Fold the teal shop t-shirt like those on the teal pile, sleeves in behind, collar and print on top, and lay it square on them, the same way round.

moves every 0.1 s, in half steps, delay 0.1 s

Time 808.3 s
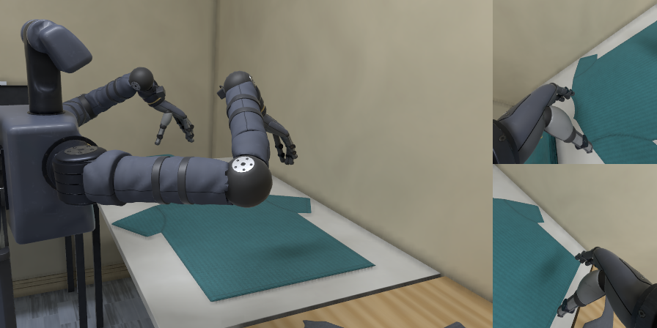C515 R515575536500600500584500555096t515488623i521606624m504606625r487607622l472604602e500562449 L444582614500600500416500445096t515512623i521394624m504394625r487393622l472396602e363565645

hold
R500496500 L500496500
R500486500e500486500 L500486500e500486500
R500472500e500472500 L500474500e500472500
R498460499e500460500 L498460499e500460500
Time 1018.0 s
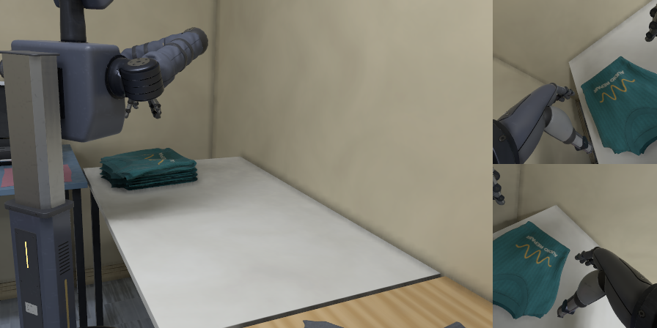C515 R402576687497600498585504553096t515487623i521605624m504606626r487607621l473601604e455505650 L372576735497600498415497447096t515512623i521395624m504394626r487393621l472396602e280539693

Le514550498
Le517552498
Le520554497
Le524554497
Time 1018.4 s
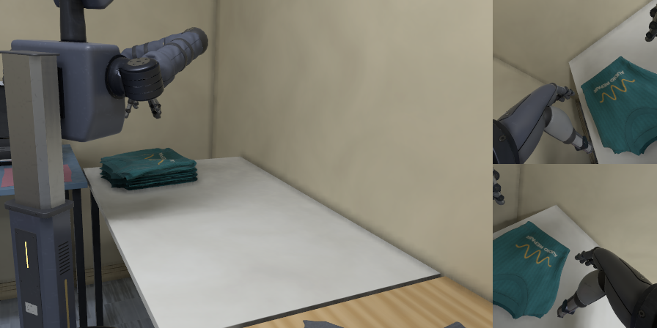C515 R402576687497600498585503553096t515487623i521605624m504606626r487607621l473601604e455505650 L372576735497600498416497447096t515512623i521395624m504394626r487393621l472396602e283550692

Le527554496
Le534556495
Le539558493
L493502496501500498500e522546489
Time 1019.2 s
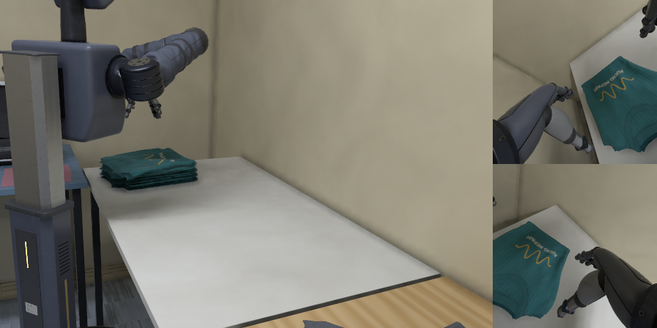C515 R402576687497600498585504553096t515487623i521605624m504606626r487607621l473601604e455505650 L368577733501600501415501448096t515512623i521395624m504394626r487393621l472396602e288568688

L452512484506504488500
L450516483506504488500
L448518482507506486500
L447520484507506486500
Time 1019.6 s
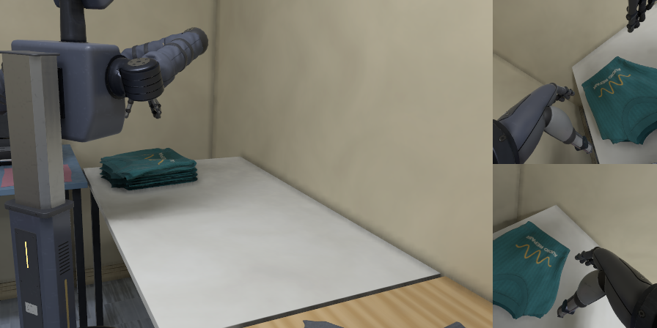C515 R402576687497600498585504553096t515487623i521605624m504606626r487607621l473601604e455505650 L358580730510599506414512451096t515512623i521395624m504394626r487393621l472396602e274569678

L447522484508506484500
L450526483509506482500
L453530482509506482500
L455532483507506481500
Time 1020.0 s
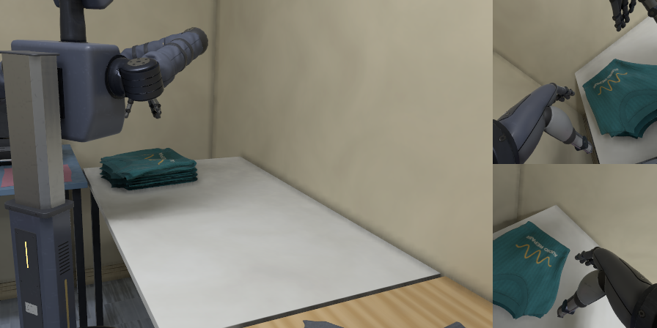C515 R402576687497600498585504553096t515487623i521605624m504606626r487607621l473601604e455505650 L347584727523597512414526456096t515512623i521395624m504394626r487393621l472396602e260567663

L458534485507506481500
L459538488507506481500
L461542489509506482500
L463546488509506482500
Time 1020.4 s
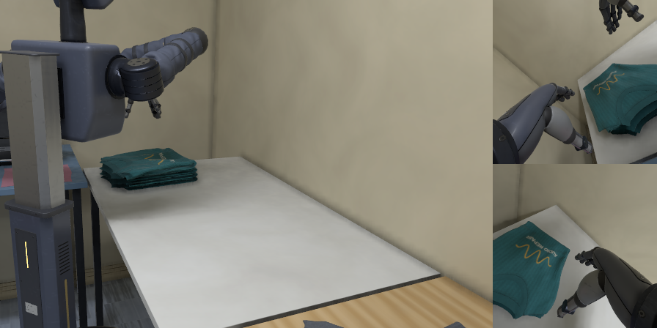C515 R402576687497600498585504553096t515487623i521605624m504606626r487607621l473601604e455505650 L339591724537591516417541462096t515512623i521395624m504394626r487393621l472396602e257574647

L468548488507504481500
L472548490507504481500
L473550491507506481500
L477550493506506483500
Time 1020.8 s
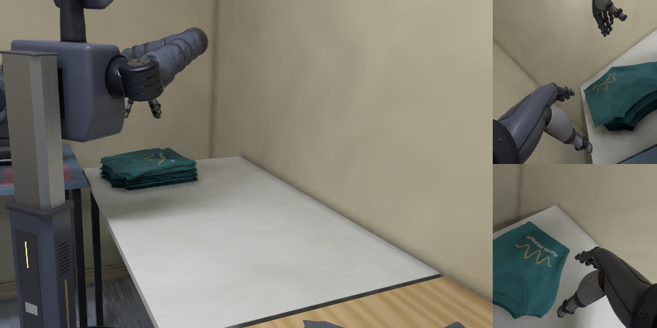C515 R402576687497600498585504553096t515487623i521605624m504606626r487607621l473601604e455505650 L332601722550584521423554468096t515512623i521395624m504394626r487393621l472396602e263586635

L480548494506504483500
L485544494507504486500
L487542495506504488500
L488540496505504487500
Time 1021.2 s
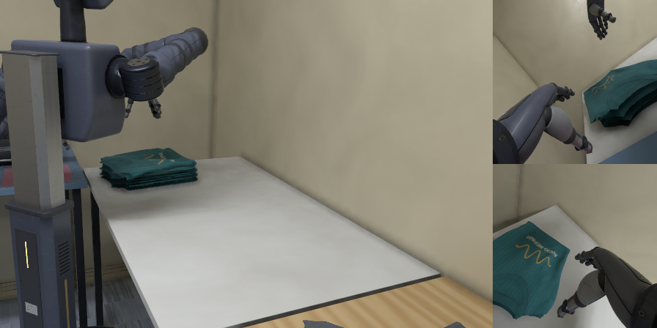C515 R402576687497600498585503553096t515487623i521605624m504606626r487607621l473601604e455505650 L329611721561576523429565474096t515512623i521395624m504394626r487393621l472396602e270594629

L490536497504502488500
L495526497502502492500
L498512499
hold
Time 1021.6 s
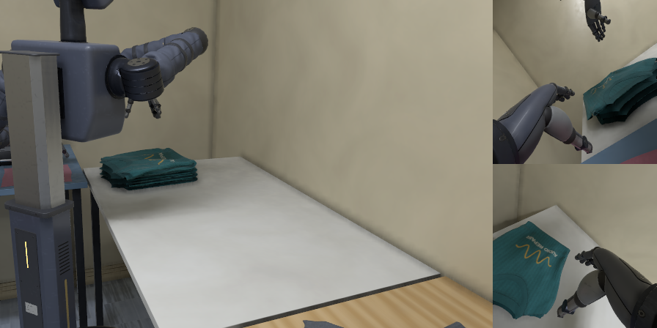C515 R402576687497600498585503553096t515487623i521605624m504606626r487607621l473601604e455505650 L327617720567570523434571476096t515512623i521395624m504394626r487393621l472396602e276598628

hold
hold
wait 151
R497506496501492498500t500502501i500499501r500498500l499502499
R495510493503486495500t500508502i500496501m500498500r500495500l499500500
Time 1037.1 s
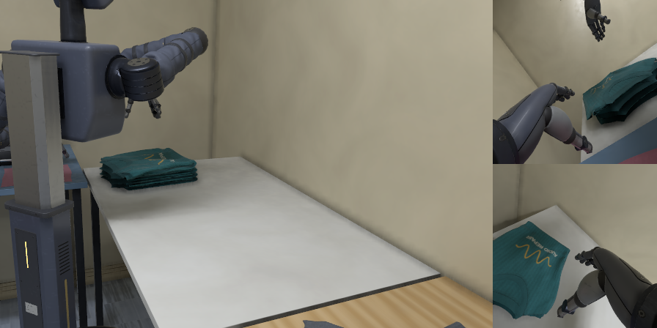C515 R402576687497600498585503553096t515487623i521605624m504606626r487607621l473601604e455505650 L327617720567571523433571476096t515512623i521395624m504394626r487393621l472396602e276598628

R493514492503482495500t500503501i500498501m500497500r500497500
R491516491505480496500t501507502i500494501m500497500r500495500l500499501
R491518491505478494500t501516503i500488502m500495500r500497500
R489520490505476494500t500503500i500496500r500495500l500498501
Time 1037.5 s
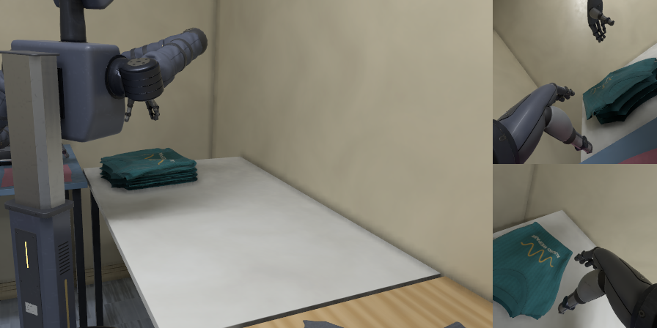C515 R401579686501600500578499563094t515493625i521601626m504603625r487602621l472599605e455506651 L327617720567571523433571476096t515512623i521395624m504394626r487393621l472396602e276598628

R488522489505476494500i500500499m500495500l500498501
R488524489508474493500t500495499i500503499m500499500r500495500l500497502
R489526487508472493500t500512501i500494501m500496500r500497500
R487528486510472494500t500502499i500496500m500495500r500496500l500497501e496518507
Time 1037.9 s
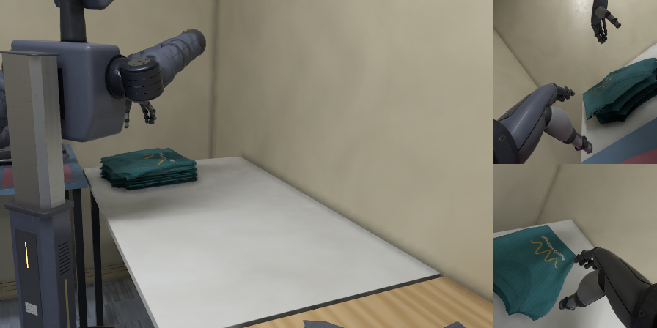C515 R399584684505600506565492576085t515497625i521596626m504598625r487596621l472597606e453506652 L327617720567571523433571476096t515512623i521395624m504394626r487393621l472396602e276598628

R485532485510472494500l500499501e503536511
R485532485510472494500t500497499i500499499m500495500r500495500l500496502e505548512
R486534488512472495500t500503500i500497500m500495500e506550510
R486534488513472496500t500509501m500498500r500496500l500496501e505552507
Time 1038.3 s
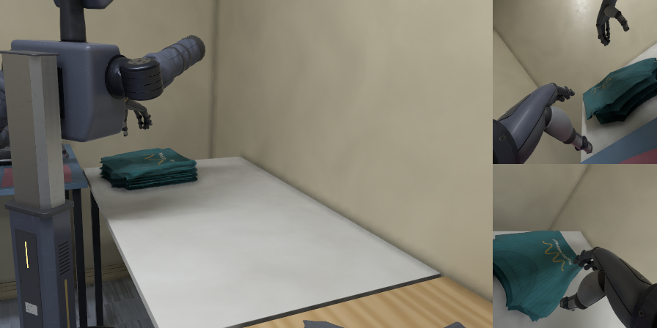C515 R396590681508599514547484587076t515501624i521591626m504593625r488591621l472594608e453513653 L327617720567571523433571476096t515512623i521395624m504394626r487393621l472396602e276598628

R485536485513472496500t501520499i500491500m500496499r500497500l500497501e503552506
R483536485513472496500t500502500i500497500m500495500r500496500l500496500e504556505
R482538486513474496500t500499499i500497499m500495500e504554505
R484540487513476496500t500504499i500497499r500495500l500496500e504558502 Le499500502
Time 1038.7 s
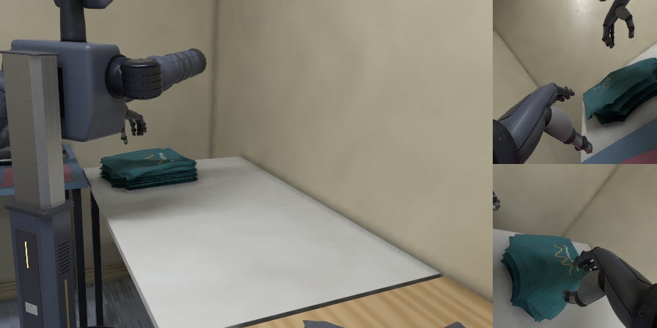C515 R392597679507596525527473593056t516515625i521584626m504587625r488587621l472588609e454524655 L327617720567571523433571476096t515512623i521395624m504394626r487393621l472396602e276598629

R484540487515476497500t501516498i500492500m500497500e503558499
R481540488514476498500t500502500i500496500m500495500r500495500l500496500e506558497
R480538490513476500500m500495500e508556493
R482538491513478500500t499502500i500498500m500499500r500496500l500496500e507556490
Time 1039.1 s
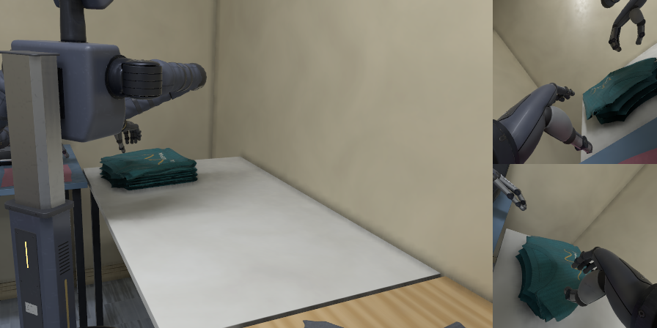C515 R388606677504593536510463593045t516521624i521578625m504582625r488581621l472583609e454536655 L327617720567571523433571476096t515512623i521395624m504394626r487393621l472396602e276598628

R481540493513480500500t500512499i500494500m500499500r500497500e510556489
R482538495513482500500t500503500i500496500m500495500r500496500l500496500e505556487
R482536495513482500500m500495500r500497500e508554484
R482536495512484502500t500498501i500497500m500495500r500495500l500495500e507554481
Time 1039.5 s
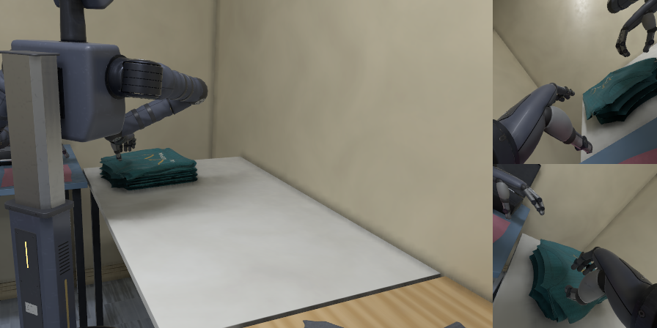C515 R384614676498589545496455589037t515524624i521574625m504579625r488577621l472579609e456548653 L327618720567571523433571476096t515512623i521395624m504394626r487393621l472396602e276598628

R482534495512486502500t500498500i500500501m500498500e510552480
R483532498510486503500t500507499i500497500e512550477
R485530499510488503500t500501500i500499500m500497500e513548475
R488528498510490503500t500505499i500496499m500498499e511546474
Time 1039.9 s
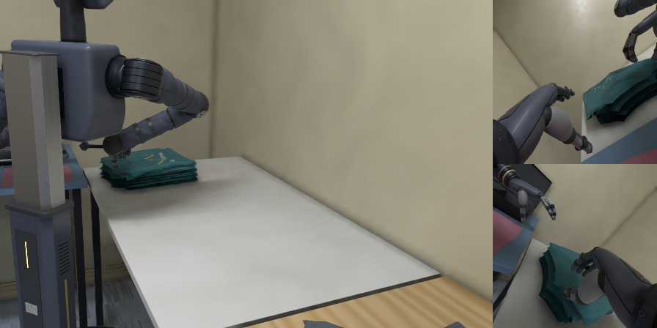C515 R380621675492585552486447584036t515522624i521573626m504574625r488572621l472574609e458559648 L327618720567571523433571476096t515512623i521395624m504394626r487393621l472396602e276598628

R488524498508490502500t500497500i500499500m500498500e509538478
R489520499506492501500i500501500e505528482
R494512499504496500500t500497501
R498506499502498501500i500501500
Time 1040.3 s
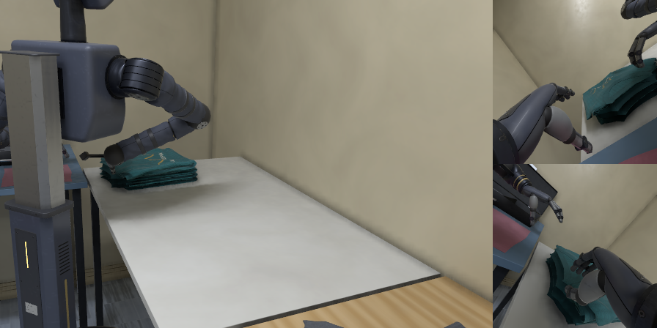C515 R377626675487581557481442579033t515523624i521571625m504572625r488572621l472574609e460567644 L327617720567571523433571476096t515512623i521395624m504394626r487393621l472396602e276598628

hold
hold
hold
hold
hold
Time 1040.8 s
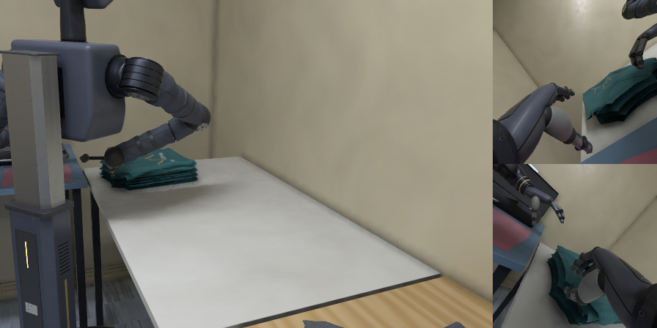C515 R377627675486581557481441579035t515522625i521572625m504572625r488572621l472574609e460568643 L327617720567571523433571476096t515512623i521395624m504394626r487393621l472396602e276598628

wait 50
R500504500
R500508500e503516490
R499512502e506522485
R499512502e506522483
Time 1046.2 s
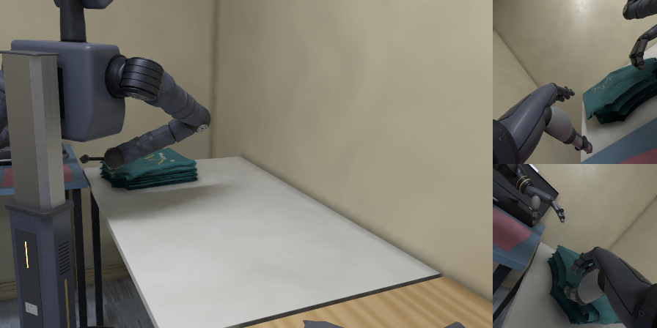C515 R376628675486581557481441579035t515522625i521572625m504572625r488572621l472574609e460569643 L327618720567571523433571476096t515512623i521395624m504394626r487393621l472396602e276598628

R499510502e503518486
R499512502e502516488
R499512502e501514489
R500510504e504514488
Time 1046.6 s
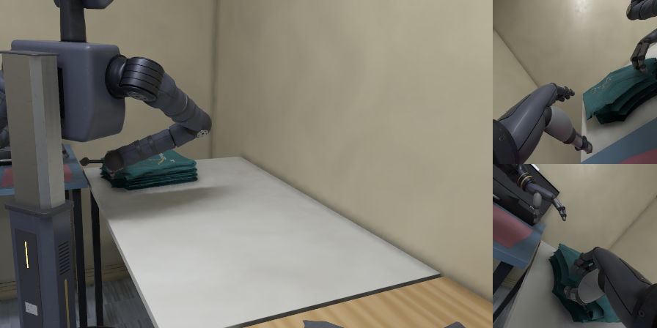C515 R376631676486581557481441579035t515522625i521572625m504572625r488572621l472574609e461573640 L327617720567571523433571476096t515512623i521395624m504394626r487393621l472396602e276598628

R499506506e504514488
R497502510e504512488
R497502510e503512490
R499502511e503510490
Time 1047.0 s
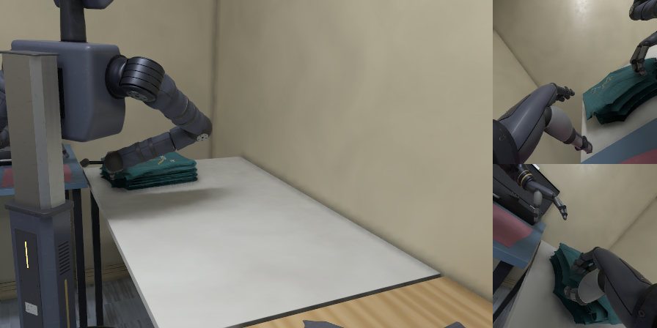C515 R376632677486581557481441579035t515522625i521572625m504572625r488572621l472574609e462576637 L327617720567571523433571476096t515512623i521395624m504394626r487393621l472396602e276598628

R498500512e502508492
R498500512e501506494
R499500511e500506496
R500500509t499501499
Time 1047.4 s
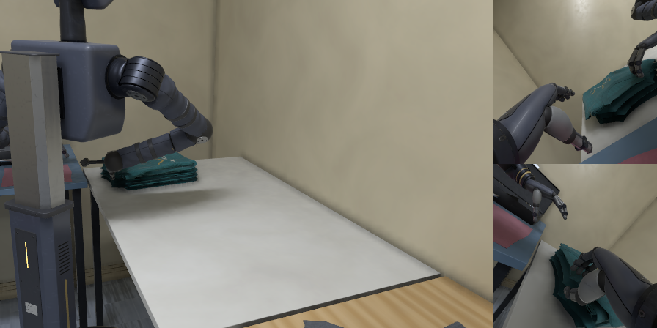C515 R375632679486581557481441579036t516521625i521572625m504572625r488572621l472574609e462578636 L327617720567571523433571476096t515512623i521395624m504394626r487393621l472396602e276598628

Rt499502499
hold
R500500500t498502500
Rt498502500
hold
Rt498502500
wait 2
Rt498502500
hold
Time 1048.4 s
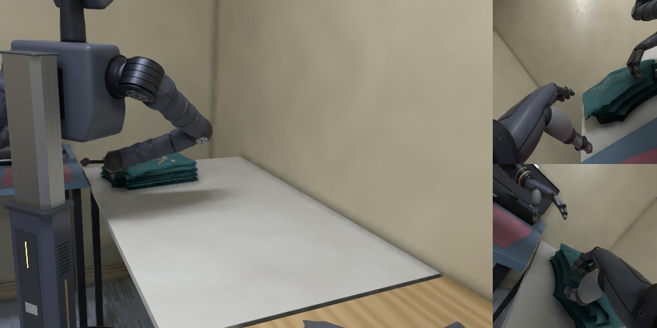C515 R375632680486581557481441579035t515522625i521572625m504572625r488572621l472574609e462578635 L327617720567571523433571476096t515512623i521395624m504394626r487393621l472396602e276598628

hold
hold
Rt499502499
hold
hold
hold
Rt499502500
hold
hold
hold
hold
hold
hold
hold
hold
hold
hold
hold
hold
hold
Rt500502500
hold
hold
hold
hold
hold
Rt499501499
hold
hold
hold
hold
Rt499502500
hold
hold
hold
hold
hold
Rt500501500
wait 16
Rt499502501
hold
hold
hold
Rt499501499
hold
hold
hold
hold
hold
hold
hold
hold
Rt500501499
hold
hold
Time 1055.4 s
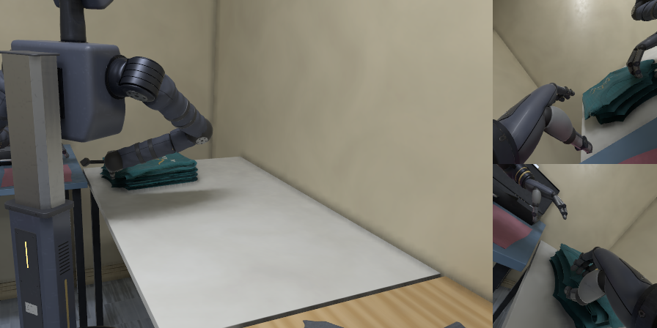C515 R375632680486581557481441579035t515522624i521572625m504572625r488572621l472574609e462578635 L327617720567571523433571476096t515512623i521395624m504394626r487393621l472396602e276598628

hold
hold
hold
Rt499501500
hold
hold
hold
hold
hold
Rt499502500
hold
hold
hold
Rt499501500
hold
hold
hold
hold
hold
Rt500501500
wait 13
Rt499501500
hold
hold
hold
hold
hold
hold
hold
R500498500
R496492498
R493484496498498499500e504504493
R492480498494498499500t500501499e507504490
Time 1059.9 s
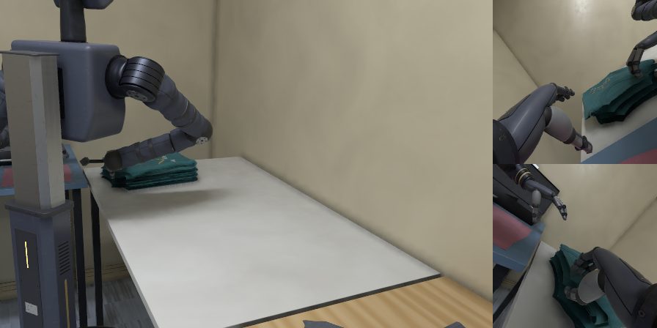C515 R375631680486581557481441579034t514522625i521572625m504572625r488572621l472574609e462578635 L327617720567571523433571476096t515512623i521395624m504394626r487393621l472396602e276598628

R496482500490496497500t501500500e510500494
R498484504486494493500e513494497
R499484506481494488500e511490501
R499486506477492484500
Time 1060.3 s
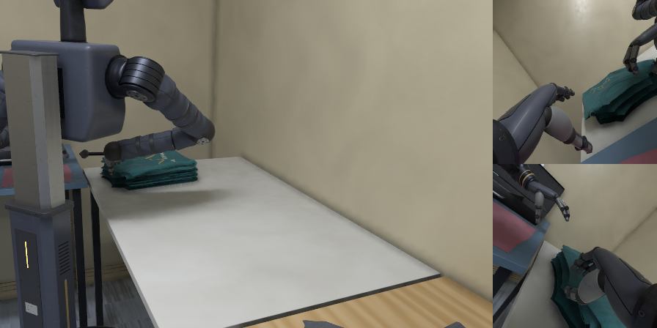C515 R374627680488586549476449583034t515523624i521572625m504572625r488572621l472574609e464578634 L327617720567571523433571476096t515512623i521395624m504394626r487393621l472396602e276598628

R499490506475490483500
R498494508476490481500
R501496507477490479500
R501498507479490480500
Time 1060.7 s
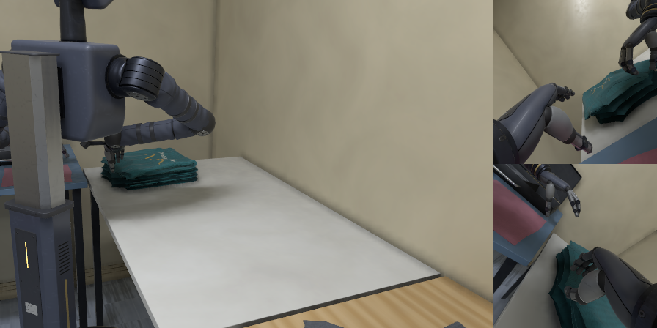C515 R374626681497594533464468588034t515523625i521572625m504572625r488572621l472574609e464572639 L327618720567571523433571476096t515512623i521395624m504394626r487393621l472396602e276598628

R501498507481490481500e485456533
R503502506482490482500
R503502506484490483500
R502504505488490485500
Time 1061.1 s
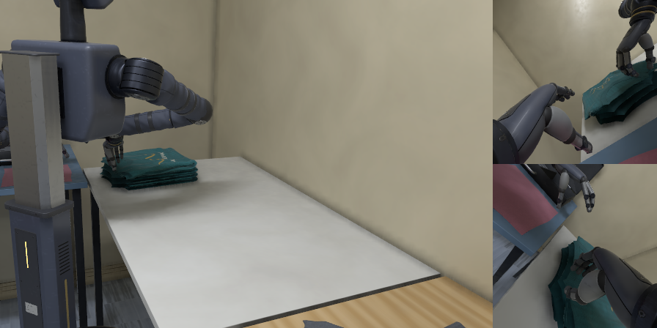C515 R375626682509598520455486588034t515523625i521572625m504572625r488572621l472574609e461563645 L327618720567571523433571476096t515512623i521395624m504394626r487393621l472396602e276598628

R500502504490492488500
R501502503495496493500
hold
hold
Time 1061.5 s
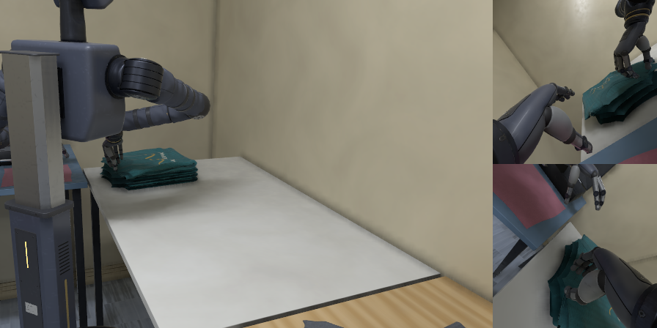C515 R375627683516598515450495586034t515523625i521572625m504572625r488572621l472574609e459559648 L327617720567571523433571476096t515512623i521395624m504394626r487393621l472396602e276598628

hold
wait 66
R502502501501506498500t500501500r500499500l500499500
R504504500503514499500t500506499i500498500m500499500r500497500l500497500
R504504500504520497500t500502500i500497500m500497500
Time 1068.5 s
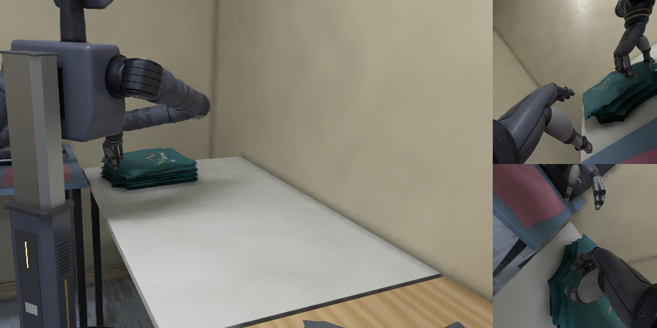C515 R375627683516597515451495587034t515523625i521572625m504572625r488572621l472574609e458559648 L327617720567571523433571476096t515512623i521395624m504394626r487393621l472396602e276598628

R506506501505524496500t500505499m500498500r500497500l500497500e478514504
R505506503505526496500t501514497i500493499m500496499
R504506502505526496500t500501500i500499500m500499500r500498500l501498500
R504504500505522496500t500504499i500497499m500498499
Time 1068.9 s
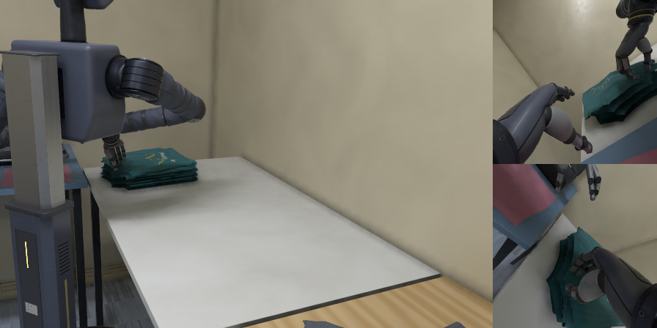C515 R377628683521597515466493594022t515531623i521567625m504569625r488568621l472570609e454563649 L327618720567571523433571476096t515512623i521395624m504394626r487393621l472396602e276598628

R503504499504518497500t499494502i500501501m500499501e483524494
R504502502501510498500t500501500i500499500m500500501r500496500l500496500
Rt500506499i500497500m500499500
R500500500t500497501i500501500m500499500r500501500l500501500
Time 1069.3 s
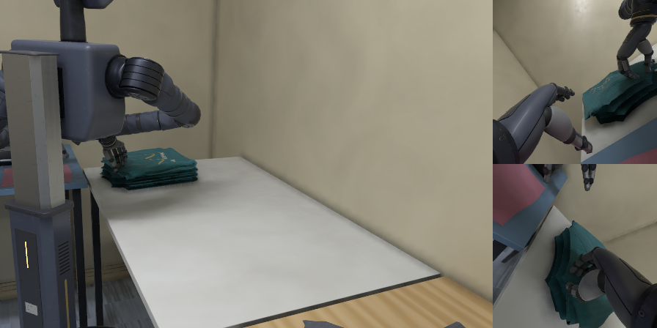C515 R377629683525596514478491597021t515530624i521566625m504567625r488566621l473568609e451567648 L327617720567571523433571476096t515512623i521395624m504394626r487393621l472396602e276598628

Ri500501500
Rt500494501
hold
hold
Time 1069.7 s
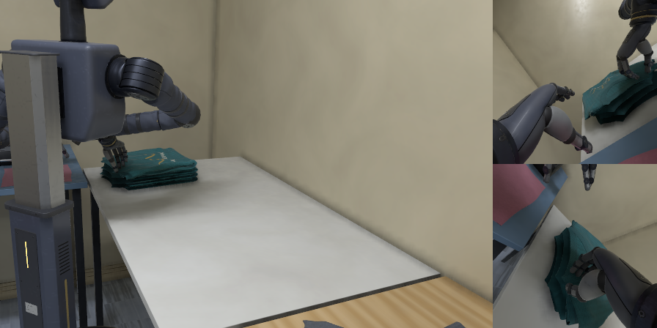C515 R377629683525596514478492597023t515528625i521566625m504566625r488567621l473568609e450567648 L327618720567571523433571476096t515512623i521395624m504394626r487393621l472396602e276598629

R500502500
R500506500
R500508500
R501506498
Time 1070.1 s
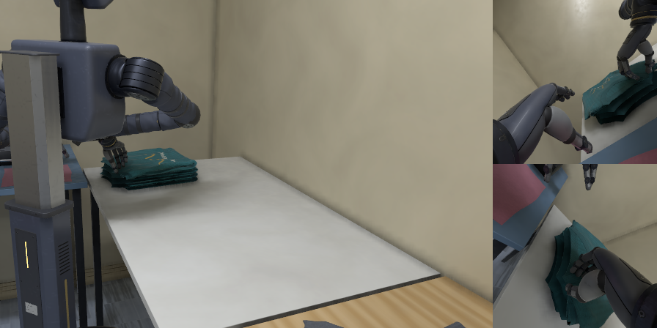C515 R377630683525596514478492597023t515528624i521566625m504566625r488567621l473569609e450567648 L327617720567571523433571476096t515512623i521395624m504394626r487393621l472396602e276598629

R501506498
R500508500
R502508501
R500508500
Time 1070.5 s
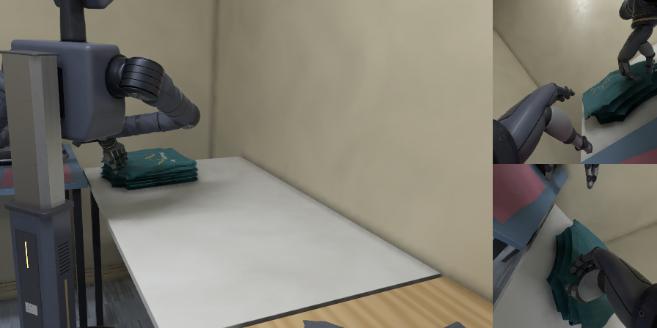C515 R377631683525596514478491597023t515528624i521566625m504566625r488567621l473569609e450568648 L327617720567571523433571476096t515512623i521395624m504394626r487393621l472396602e276598629

R500500500t500499500i500501501
hold
R502500501
Rt501499500
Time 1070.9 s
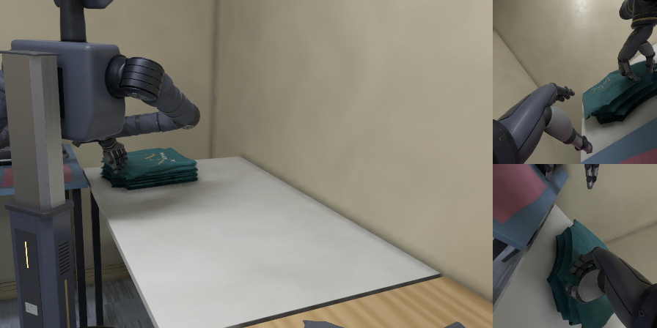C515 R377631683525596514478492597023t515528624i521566626m504566625r488567621l473569609e450568647 L327618720567571523433571476096t515512623i521395624m504394626r487393621l472396602e276598628

hold
hold
Rt500499501i500501500
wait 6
Rt500500499
hold
hold
Rt499500500i500501500
hold
hold
hold
hold
hold
Ri501502500
Rt500501501
hold
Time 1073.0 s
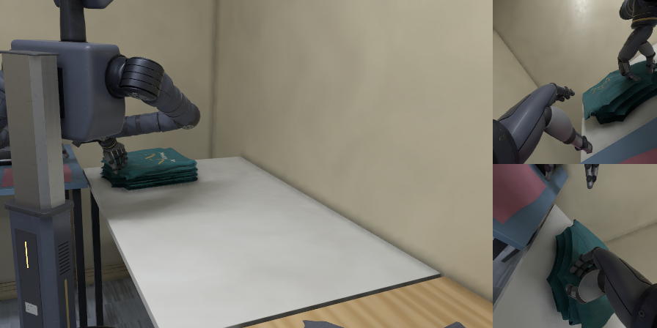C515 R377631683525596514478492597024t515527624i522567625m504566625r488567621l473569609e450568647 L327617720567571523433571476096t515512623i521395624m504394626r487393621l472396602e276598629

Ri500501500
hold
hold
hold
Rt500500499i499500501
Rt500499499
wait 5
Ri501500500
hold
hold
Ri500500499
Rt501500500
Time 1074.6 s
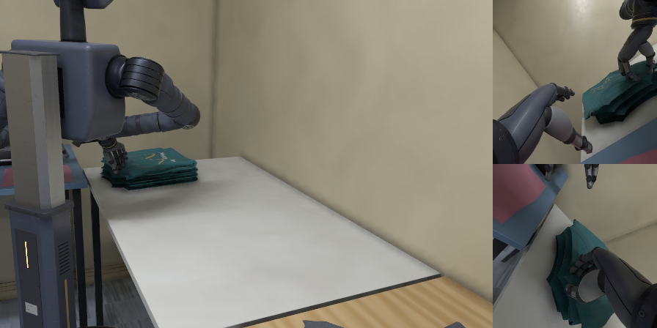C515 R377631683525596514478491597024t515527624i521566625m504566625r488567621l473569609e450568647 L327617720567571523433571476096t515512623i521395624m504394626r487393621l472396602e276598629

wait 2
Rt500502500m500499500r500495500l500495500
Rt500506499i500498500m500498499
Rt500508498i500497499m500497499
Rt500506499i500497500r500498500l500498500
Rt500502500i500499500m500499500
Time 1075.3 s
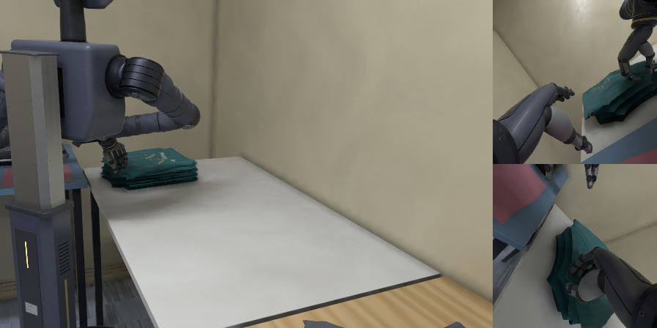C515 R377631683525596514478492597018t515532623i521565625m504565625r488562621l473564609e450568647 L327617720567571523433571476096t515512623i521395624m504394626r487393621l472396602e276598629

Rt500499500r500499500
Rm500499500r500498500l500498500
hold
Rt500498501i500501501
hold
Rt500498501
hold
Rr500499500
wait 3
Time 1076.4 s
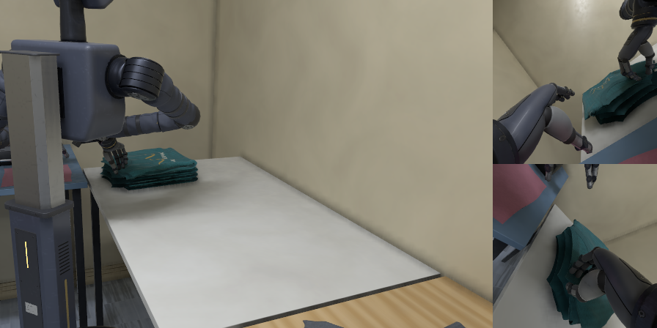C515 R377631683525596514478491597018t515530624i521564625m504563625r488558621l472561609e450568647 L327617720567571523433571476096t515512623i521395624m504394626r487393621l472396602e276598629

hold
hold
R503502499
R503504499
R502506501
R502508501
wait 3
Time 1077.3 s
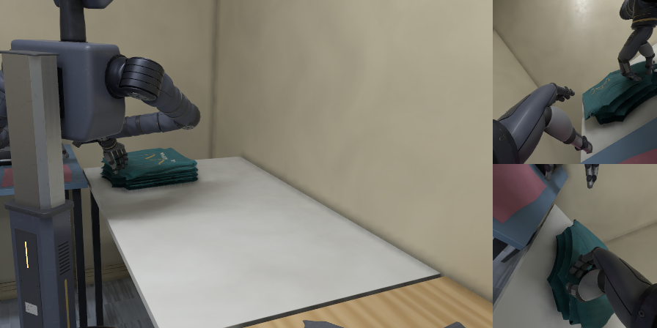C515 R377631683525596514478491597019t515530624i521564625m504563625r488558621l472561609e450568647 L327617720567571523433571476096t515512623i521395624m504394626r487393621l472396602e276598629

hold
Rr500501500
R504506497t500501500i500498500r500504500l500504500
Rt500505499r500501500l500499500
R502506496t501511497i500494498m500498499r500499500l500499500
R503506495t502519494i500489497m500495499l500498500
Rt503525490i499485495m500493498l500499500
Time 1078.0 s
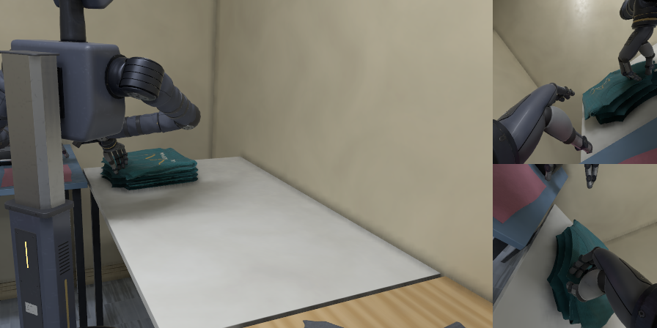C515 R378631683525596514478491597014t515534623i521563625m504563624r488560621l472561609e451568647 L327617720567571523433571476096t515512623i521395624m504394626r487393621l472396602e276598628

R503506495t503523489i499485494m500493497r500499500l500499500
Rt503520490i499484494m500493497r500498500l500498500
R505508494t503520490r500498500
R505508494i500483494m501492498r500498500l500498500
